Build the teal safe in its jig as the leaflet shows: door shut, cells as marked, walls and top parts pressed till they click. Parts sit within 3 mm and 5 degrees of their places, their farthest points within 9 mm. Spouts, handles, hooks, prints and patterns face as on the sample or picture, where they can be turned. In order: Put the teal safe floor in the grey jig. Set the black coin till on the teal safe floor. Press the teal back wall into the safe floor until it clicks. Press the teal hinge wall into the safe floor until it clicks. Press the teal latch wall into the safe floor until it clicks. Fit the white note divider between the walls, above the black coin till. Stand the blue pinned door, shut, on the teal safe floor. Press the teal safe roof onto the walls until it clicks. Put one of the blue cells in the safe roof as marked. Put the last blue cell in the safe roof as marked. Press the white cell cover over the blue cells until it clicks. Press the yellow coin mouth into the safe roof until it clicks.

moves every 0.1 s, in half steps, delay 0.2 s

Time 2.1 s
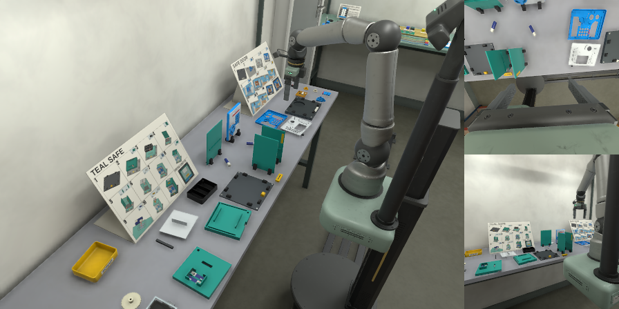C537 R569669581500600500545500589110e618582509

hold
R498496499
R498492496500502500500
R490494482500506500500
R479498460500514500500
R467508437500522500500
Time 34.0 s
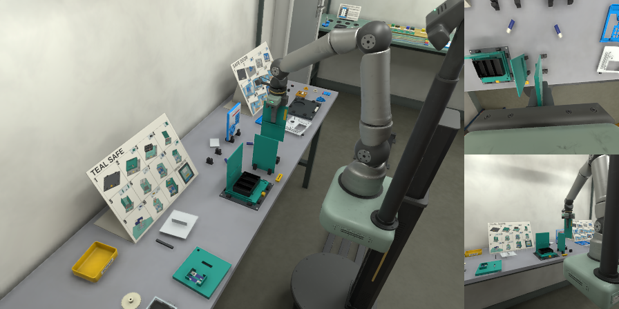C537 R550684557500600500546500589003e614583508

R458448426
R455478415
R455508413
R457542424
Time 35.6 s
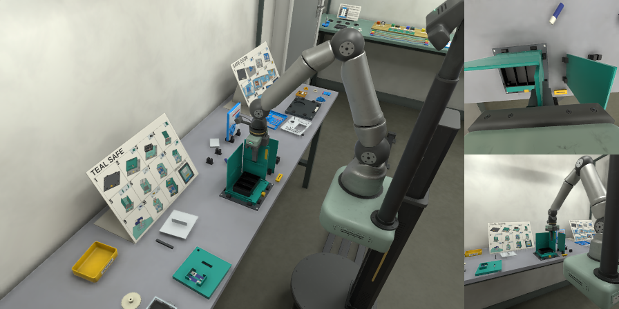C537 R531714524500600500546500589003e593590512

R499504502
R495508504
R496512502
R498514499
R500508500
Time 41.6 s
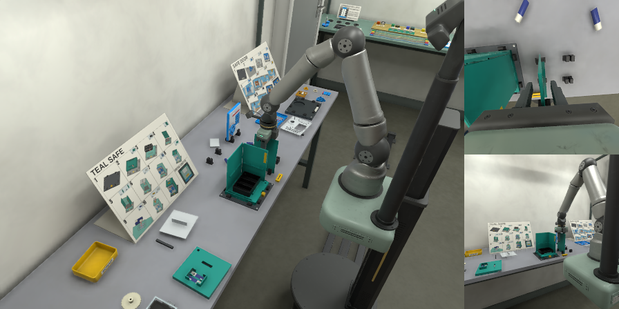C537 R543720543500600500546500589036e595591520

R500500500500500500464
hold
hold
hold
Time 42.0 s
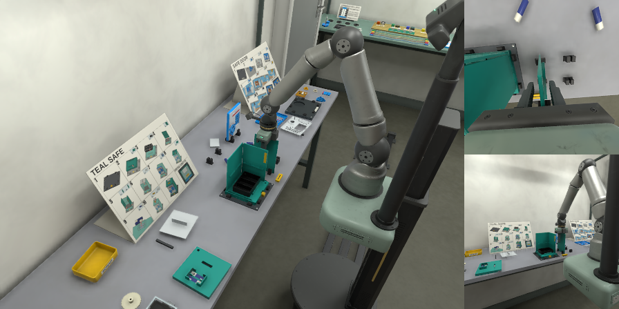C537 R543720543500600500546500589004e595591520

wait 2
R500494500
R500484500
R500462500
R500440500
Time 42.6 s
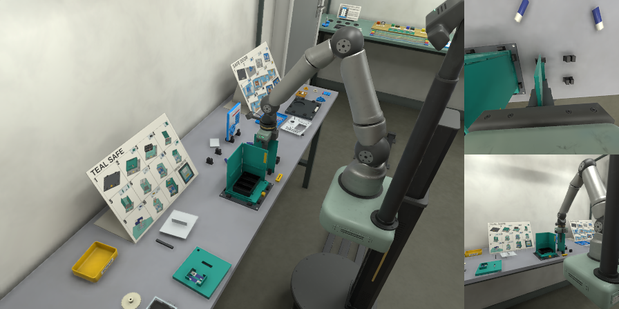C537 R543719543500600500546500589003e596590519

R501418498
R502404494
R501398488
R500398481
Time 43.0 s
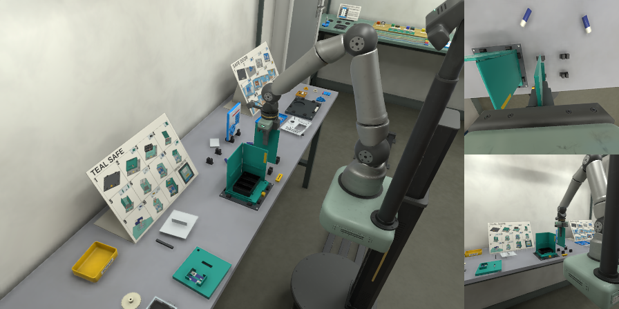C537 R543702542500600500546500589003e606585511

R500402467
R499410454
R494424436
R488442420
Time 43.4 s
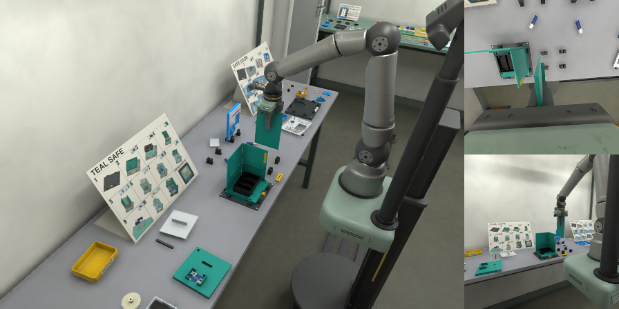C537 R543680535500600500546500589003e617581501

R476468410
R464494406500500500500
R452516413
R444532422
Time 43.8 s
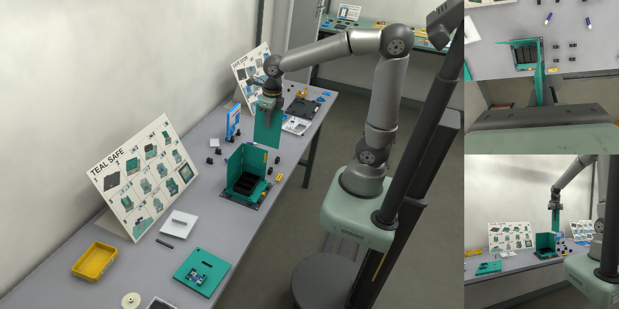C537 R538672516500600500546499589003e620581496

R440552434
R440566446
R447580460
R458590472
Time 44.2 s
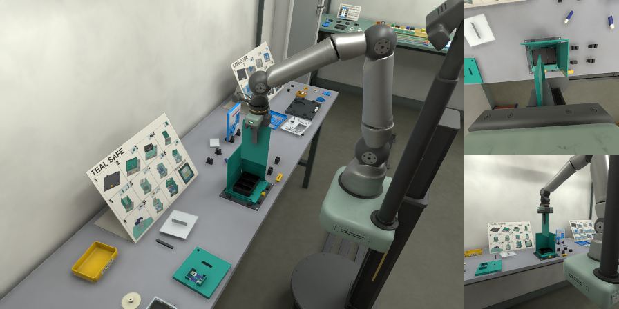C537 R525682501501600500546499589003e606584501

R471596483
R482598491
R492586494
R498568499
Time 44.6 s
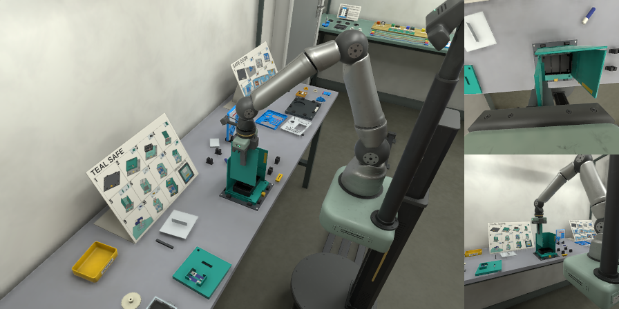C537 R518703496500600500545500589003e589590505

R500542500
R499522502
hold
hold
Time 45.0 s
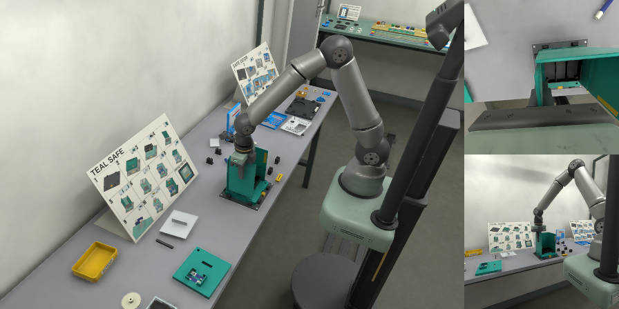C537 R517714496500600500546500589003e583594506

hold
hold
R499504502
R497510501500498500500
R497512501
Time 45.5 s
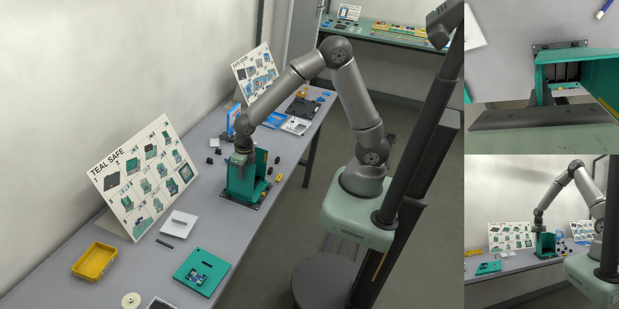C537 R517715496500600500546500589003e582594506

R500512500
R500508500
hold
hold
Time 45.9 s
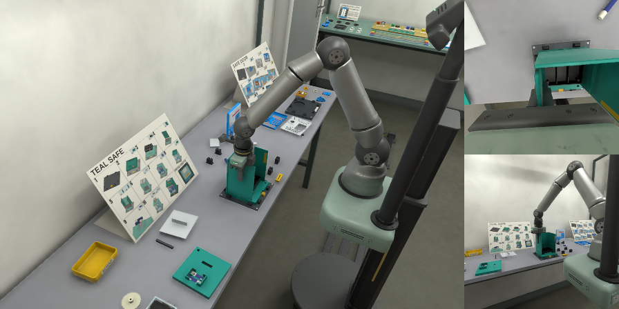C537 R517717496500600500545500589003e581595507

R500500500
hold
R500504500e497502508
R500508500
R500512500
R500518500
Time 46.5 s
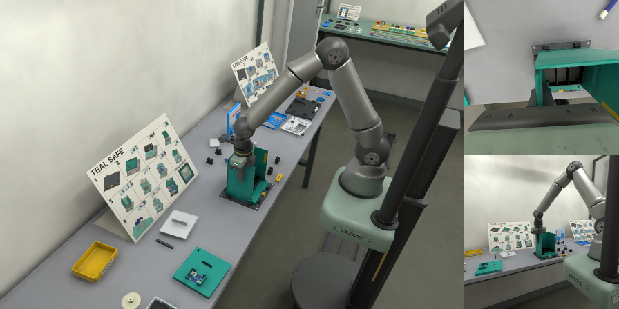C537 R517718496500600500545500589003e580595508

R500520500
R500524500
R500528500
R500532500
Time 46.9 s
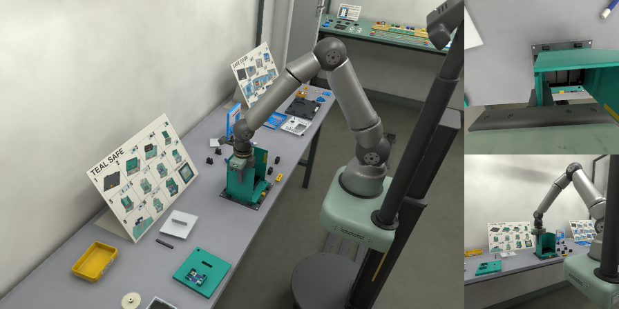C537 R517719496500600500545500589003e579596508

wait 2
R500520500
R502510501
R500506500
R500502500500500500517
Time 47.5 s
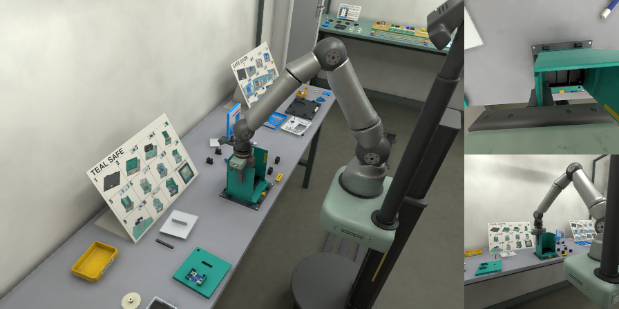C537 R517719496500600500545500589003e579596508

hold
hold
hold
R500498500
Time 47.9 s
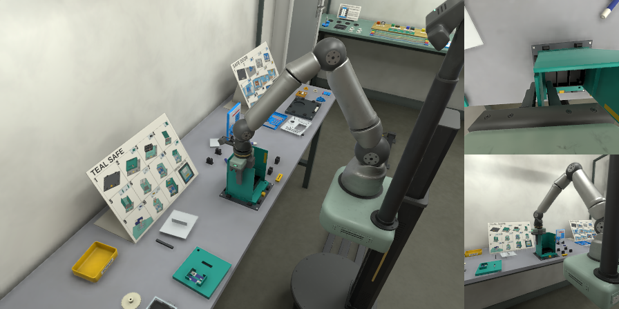C537 R517719496500600500545500589020e579596508

R500494500
R500484500
R500464500
R500442500
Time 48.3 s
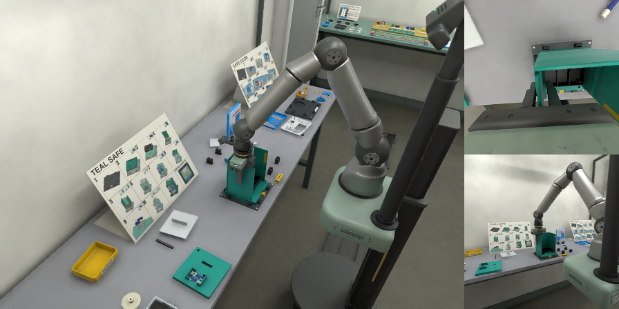C537 R517718496500600500545500589020e580595507

R500422500
R497410501
R492420494
R482442488500498500510
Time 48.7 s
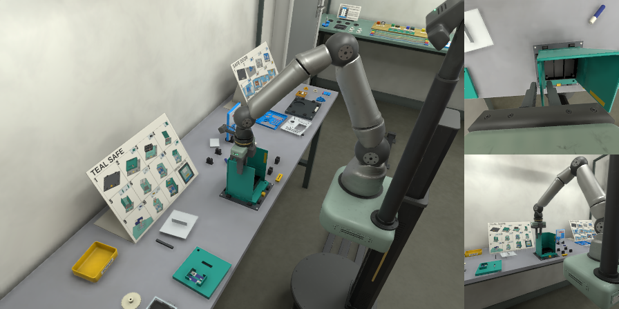C537 R517701497500600500545500589020e590590505

R457472474500496500500
R435500460498496499500
R422524451497494501500
R419534449497494501500
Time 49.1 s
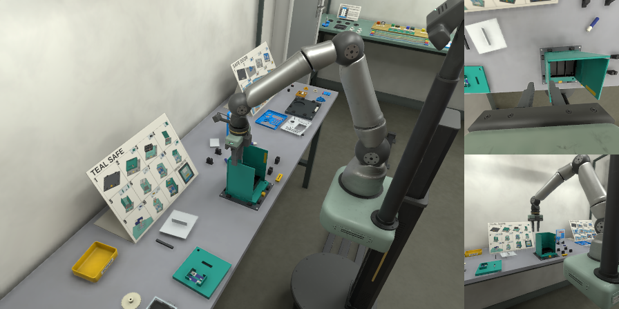C537 R508694491500600499543500590030e586592504

R417540448497494501500
R419546449498494503500
R420550450498494503500
R422550448496494502500
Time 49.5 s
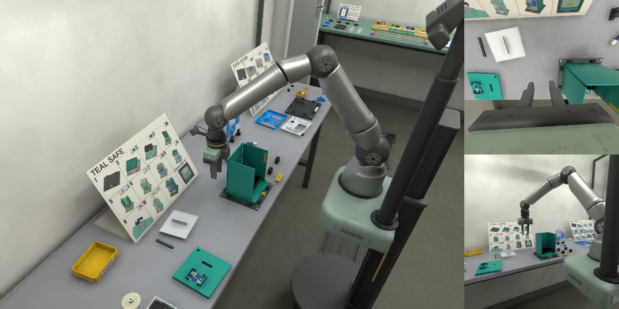C537 R489702480500600498538502592030e568604502

R422554451497494501500
R425556453499494502500
R427562454498496503500
R434566459498496503500
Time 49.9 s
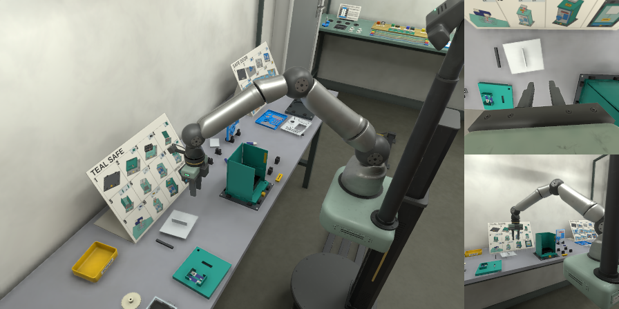C537 R472714469500600496534504594030e552621497

R450564470499496502500
R470558480
R486538493499498502500e486534500
R494520498
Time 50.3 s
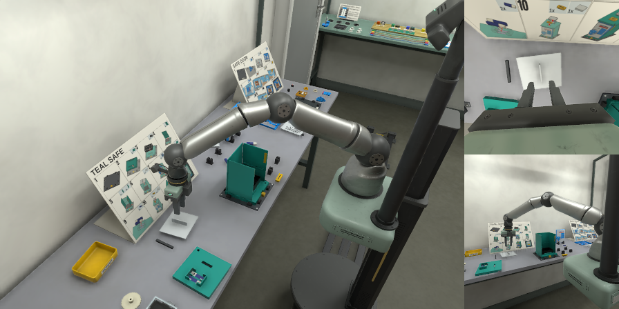C537 R461728462499600495532505595030e542638491

hold
hold
hold
R502500501
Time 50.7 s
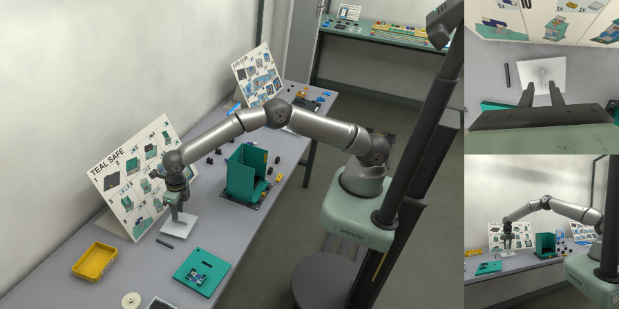C537 R460730462499600495531506595030e541640491

hold
R500500500
hold
R500504500499500502500
R502508501
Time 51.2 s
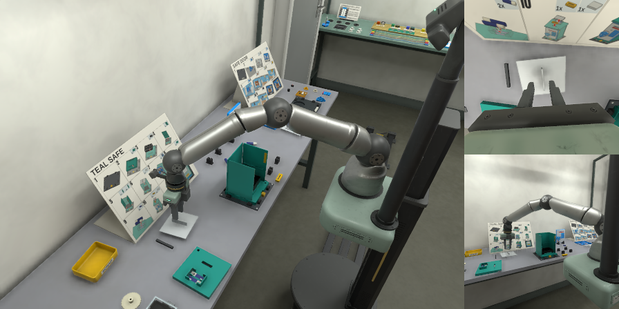C537 R460730462499600495531506595030e542640491

R504518501498500503500
R504530501497498505500
R503536502
R502536501
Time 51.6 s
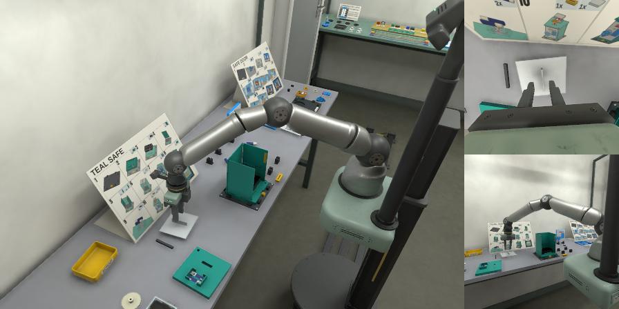C537 R461733462497600493531508595030e542639493

R501524498
R501512498
hold
hold
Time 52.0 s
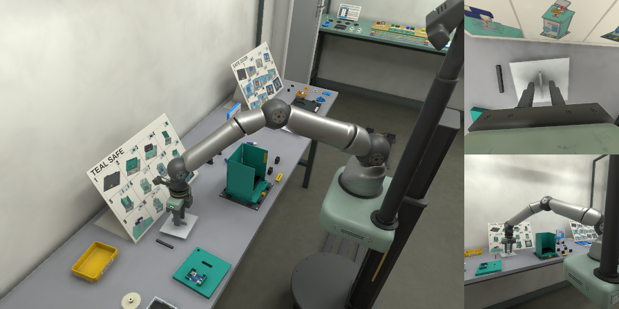C537 R461740462496600493530508595030e541642493

R500500500499500502470
hold
hold
hold
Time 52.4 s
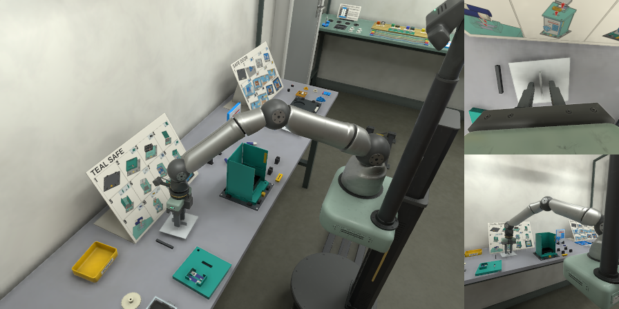C537 R461740462495600492530509595006e541641493

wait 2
R500494500
R500482500
R502458501
R502434504
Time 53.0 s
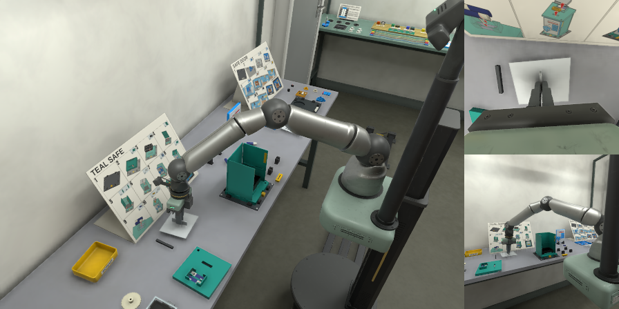C537 R461739462495600492530509595003e541640493

R511414509501502498500
R521402516
R533400526501502498500
R543406536501502498500
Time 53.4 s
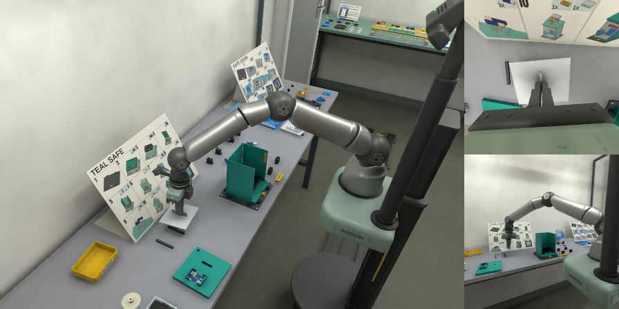C537 R463724463495600493531508595003e547629495

R552416541501504498500
R562424548502504497500e560428532
R569436555502504497500e566432534
R573446560502506497500e572434529
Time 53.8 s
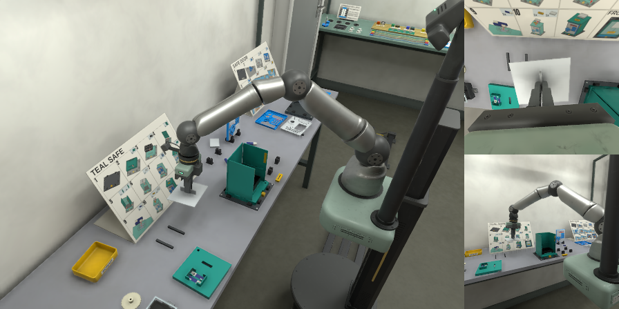C537 R473703471496600494533508594003e559612501

R579454562504506498500e574438522
R581462563504506498500
R581468566502506497500
R582472568503506495500
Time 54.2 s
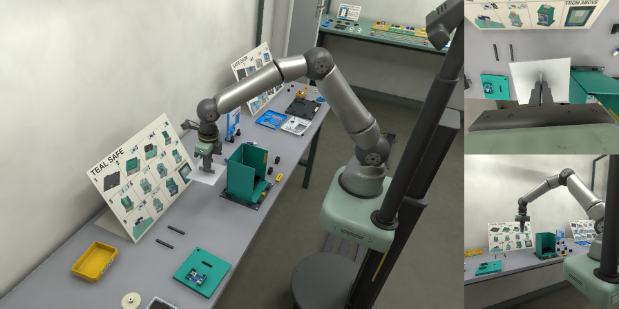C537 R490692485497600496537505593003e577598506

R585476568503506495500
R585482568504506498500
R581496566504506498500
R573512560502506497500
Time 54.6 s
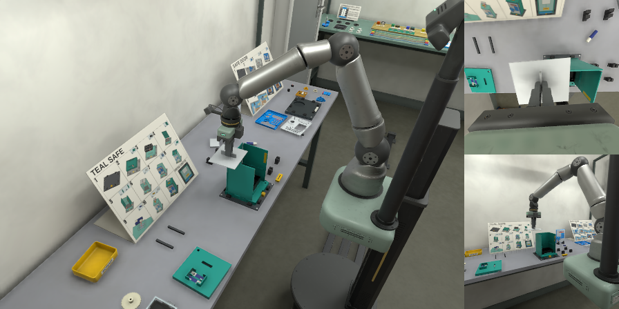C537 R509686499499600498542502591003e594588506

R549532542
R524544521
R509538508
R503522502
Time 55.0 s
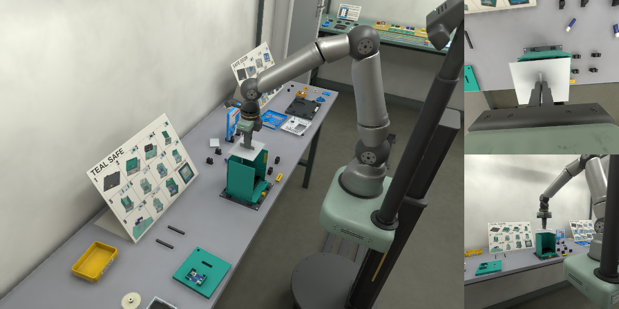C537 R523690510500600499545501589003e601586506

hold
hold
hold
R497504501
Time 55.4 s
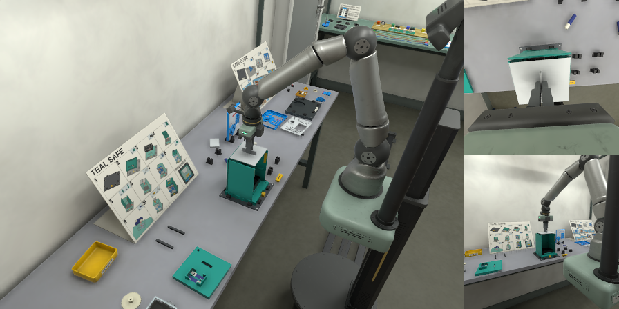C537 R524694511500600500545500590003e599586507

R497510501502502501500
R497514501
R500516500500500500500
R500524500
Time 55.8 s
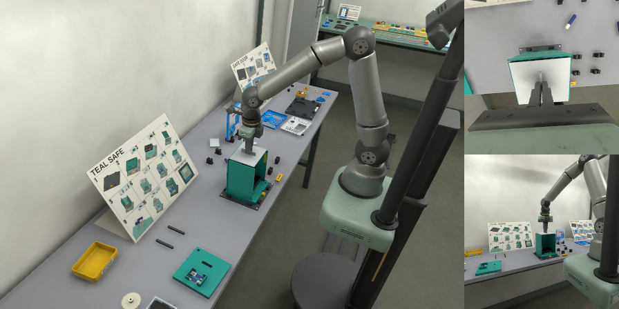C537 R523696511500600500545500589003e598587507

R500534500
R500544500
R500550500
R500552500
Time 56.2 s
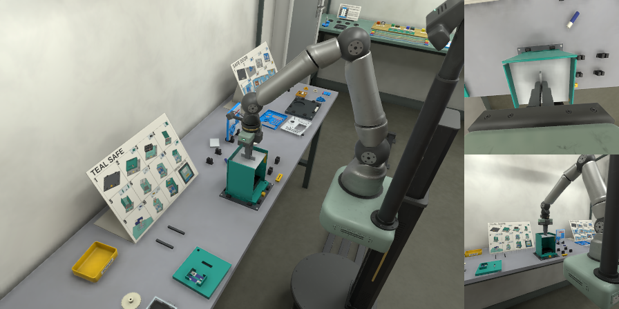C537 R523704511500600500545500589003e594589509

R500550500
R500544500
R500538500
R500528500
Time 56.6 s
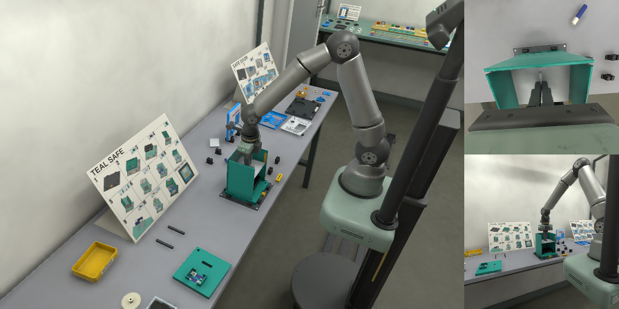C537 R523715511500600500545500589003e587592511

R500518500
R500508500
hold
hold
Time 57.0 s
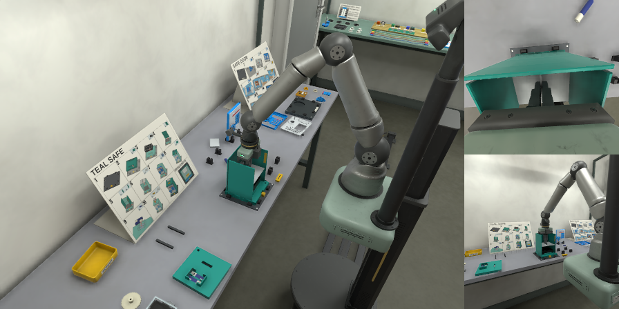C537 R523719511499600500545500589003e585594512

R500502500499500497515
hold
R500502500500500500500
hold
R500496500
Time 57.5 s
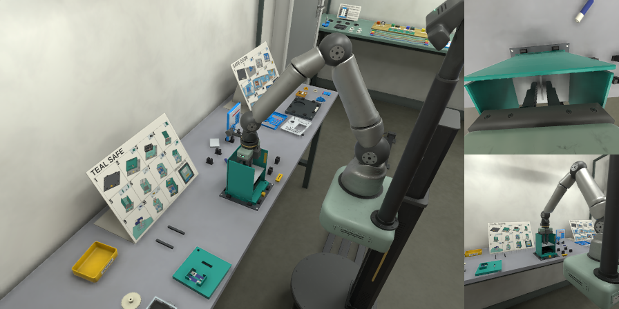C537 R523719511500600500545500589018e584594512

R499490502
R500472500
R500448500
R500428500
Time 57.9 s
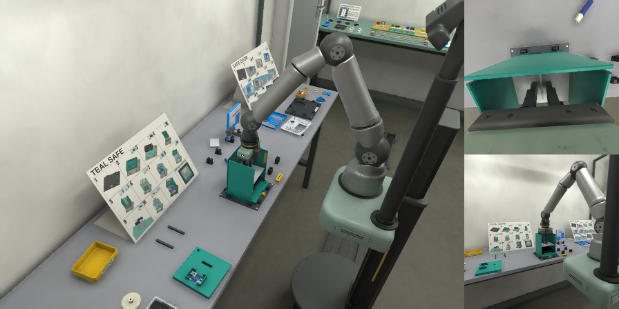C537 R523718511500600500545500589018e586593512

R500414500
R499418504500498500500
R498434513500494500500
R495452533498484499500
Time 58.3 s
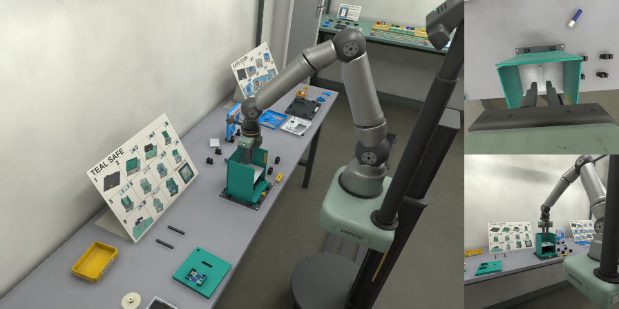C537 R523701511499600500545500589018e597587508

R491466557499472497500
R489476572501466498526
R488484576500464500500e497508537
R488488576500464500500
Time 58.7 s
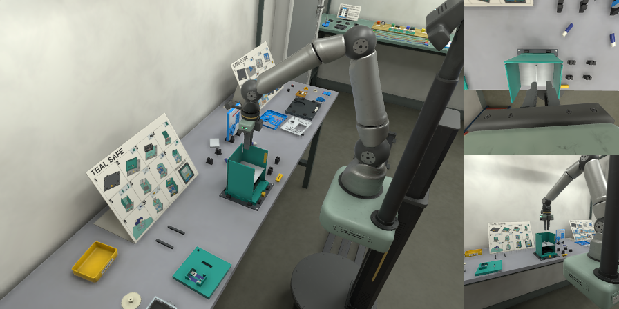C537 R522691520500600500530500595018e599587510

R487490578500464500500
R485492577502462501500
R489494579500462500500
R489494579500462500500
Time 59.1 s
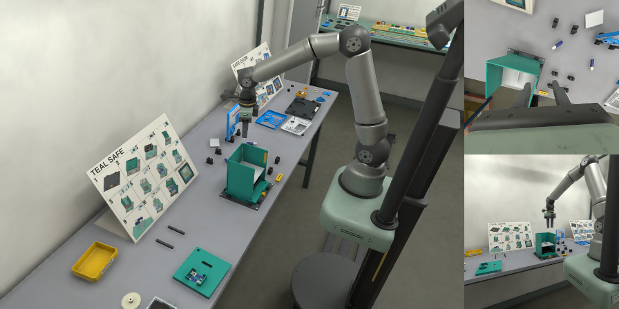C537 R519688537500600500503500600044e598590519

R488496576500462500500
R488496576502464501500
R487496578502464501500
R487496578500462500500
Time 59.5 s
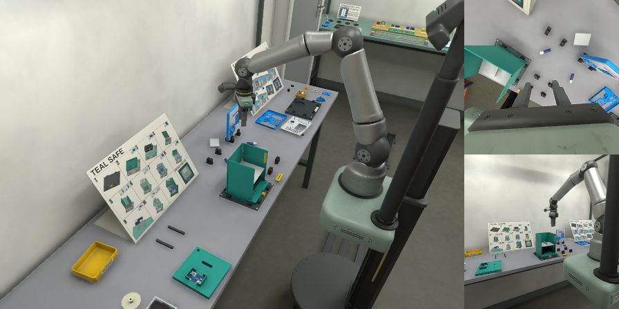C537 R517687555500600500473500596044e595594528

R487498578500462500500
R488500576500464500500
R490500577502464501500
R487502578502462501500
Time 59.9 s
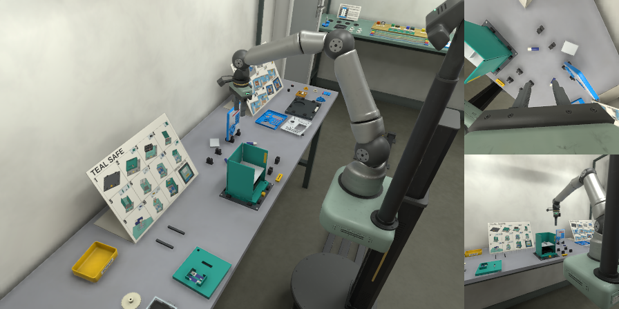C537 R514686572500600500447500585044e592600538

R487504578500462500500
R488506576500462500500
R489510579502464501500
R489516572502466501500
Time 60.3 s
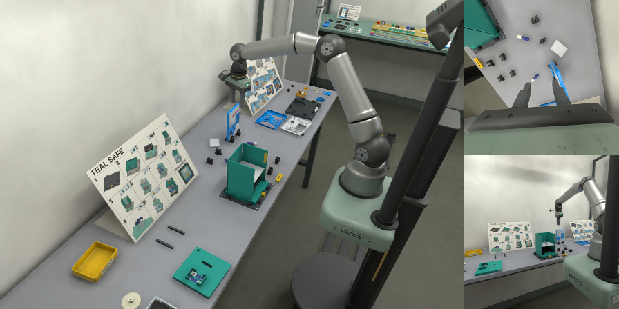C537 R512687590500600500425500566044e589610549

R489526557500472500500
R495526537500482500500
R496520517502492501500
R498510503
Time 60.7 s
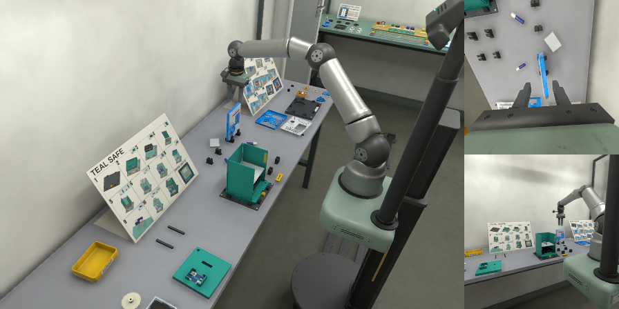C537 R510691604500600500411500547044e585620556

hold
hold
hold
R501506498
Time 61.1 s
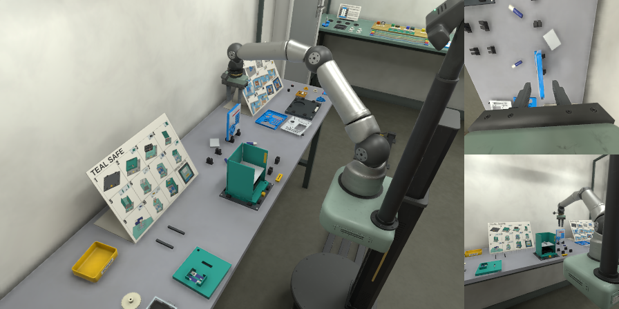C537 R510693605500600500411500545044e585620557

R501514498500502500500
R501530498
R499546497
R501554498
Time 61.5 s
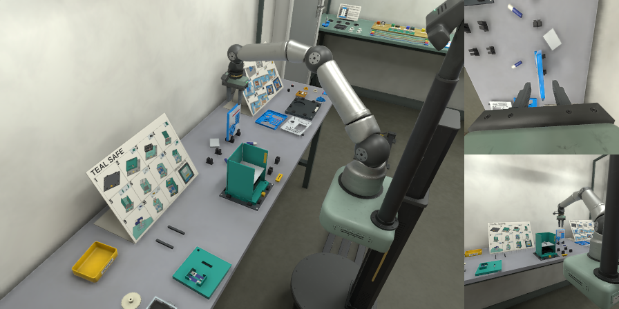C537 R510697605500600500411499545044e585621557

R501550498
R500536500500502500500
R500520500
R500508500
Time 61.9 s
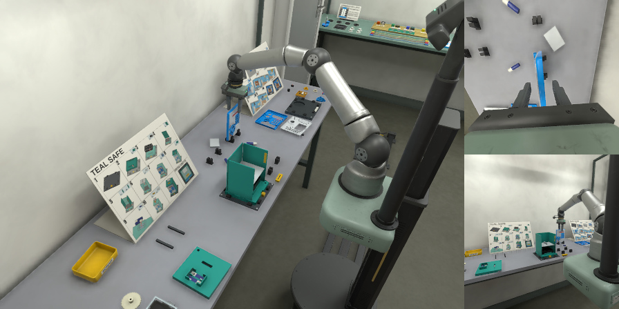C537 R510707605500600500411500546044e584623559

hold
hold
R500498500500500500460
R500498500500500500460
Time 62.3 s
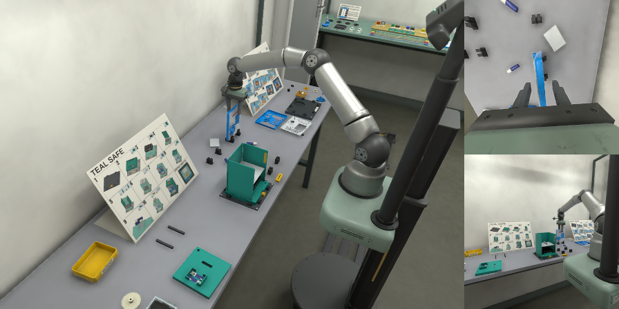C537 R510708605500600500411500546044e584624559

R500500500500500500474
hold
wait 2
R500494500
R500484500
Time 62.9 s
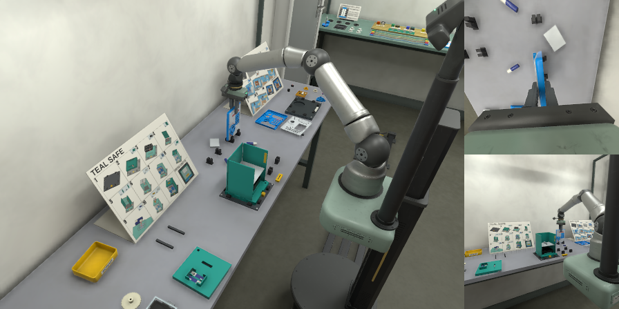C537 R510708605500600500411500546013e584624559

R500466500
R501452498
R513452487e520474492
R528458473
